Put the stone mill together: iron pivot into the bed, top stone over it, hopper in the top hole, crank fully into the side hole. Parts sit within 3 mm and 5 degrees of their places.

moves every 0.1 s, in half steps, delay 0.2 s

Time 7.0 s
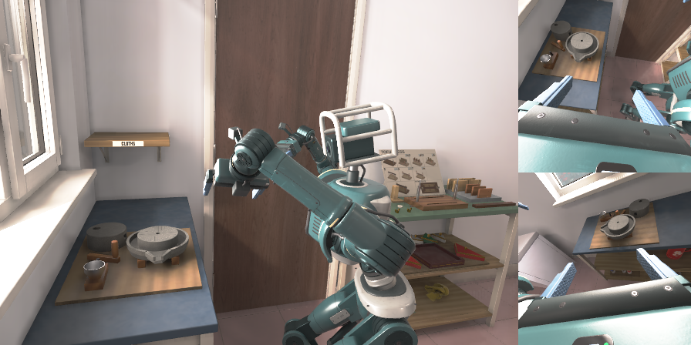C514 R509573583429546446447515583110e583596659 L483567453474565571596511525110e559571396

hold
R500496500e500496500 L500496500
R500484500e500484500 L500484500e500484500
R500468500e500468500 L500470500e500470500
R500456500e494460499 L500456500e500456500
R500448500e480460502 L500448500e500448504
R500450500e482460500 L500450500e500450504
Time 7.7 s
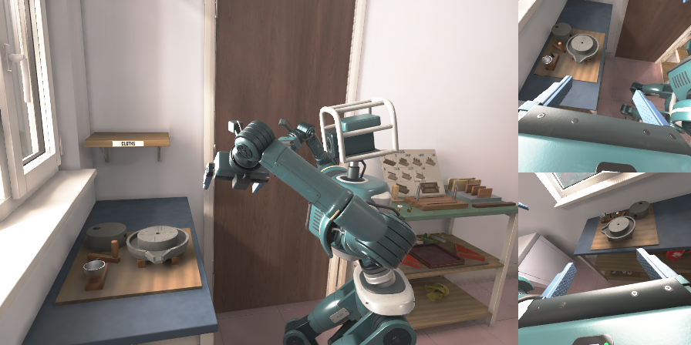C514 R509568583429546446447515583110e583592659 L483562453474565571596511525110e559567396

R500456500e494460499 L500456500e500458500
R500458500e498460500 L500458500e500460500
R500462500e502460500 L500462500e500462500
R500464500e502462500 L500462500e500462500
R500464500e504460500 L500464500e500464498
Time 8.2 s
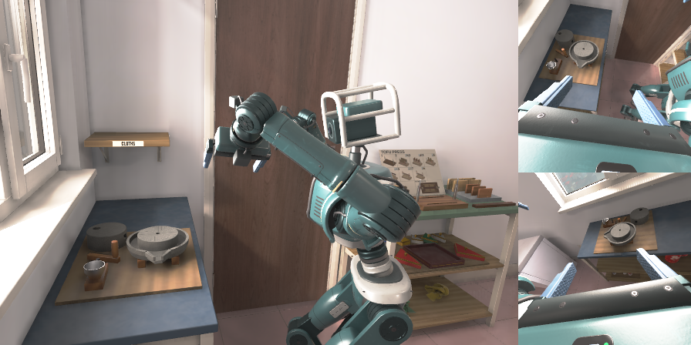C514 R509555583429546446447515583110e580581659 L483549453474565571596511525110e559554397

R500462500e506458501 L500464500e500462498
R500468500e520454498 L500470500e500468496
R500482498e524466498 L500480500e500480496
L500494500
hold
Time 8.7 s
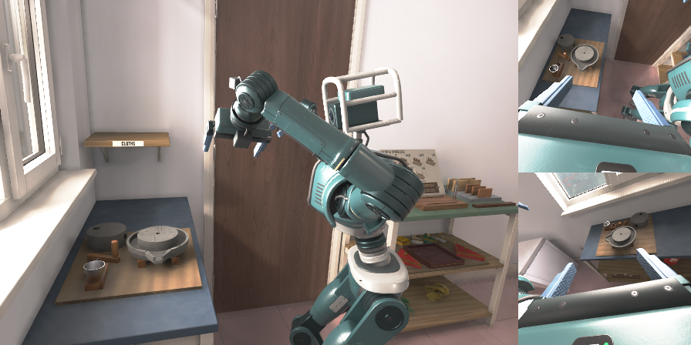C514 R509546583429546446447515583110e582570659 L483540453474565571596511525110e559545396

hold
R500498502
hold
B502499500
B507495500
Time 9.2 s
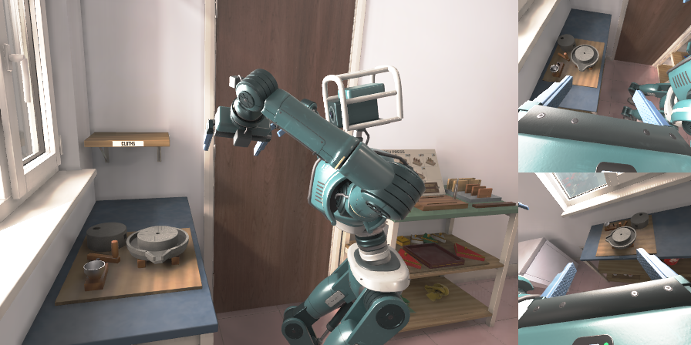C514 R509546583429546446447515583110e584568659 L483540453474565571596511525110e559544396

B514489501
B522484501
B529479502
B535475502
B540471502
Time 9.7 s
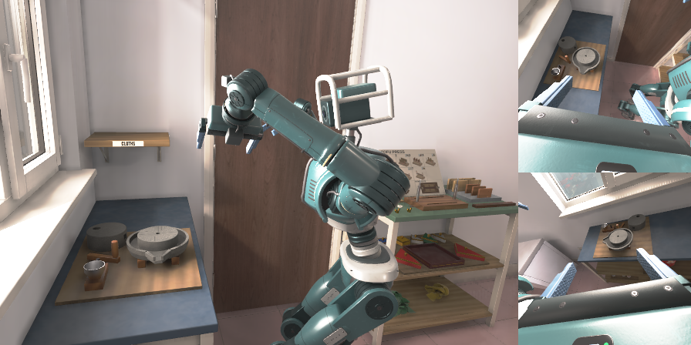C514 R503546589429546446447515583110e578568664 L477540459474565571596511525110e554544401

B544468502
B547465503
B548464503
B549464503
B548465503
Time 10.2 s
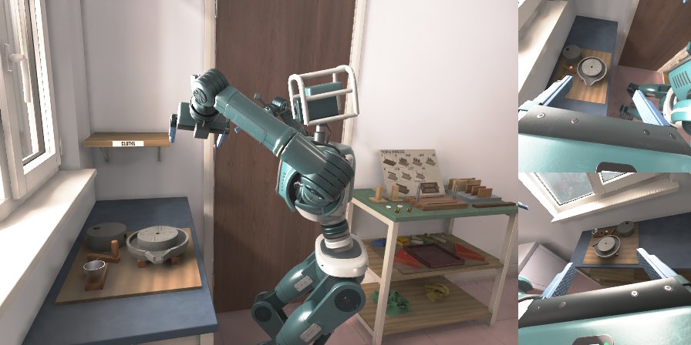C514 R480546607430546445446515583110e557568682 L456540477473565571596511526110e534544419

B546467503
B543469502
B539471502
B534475502
B529479502
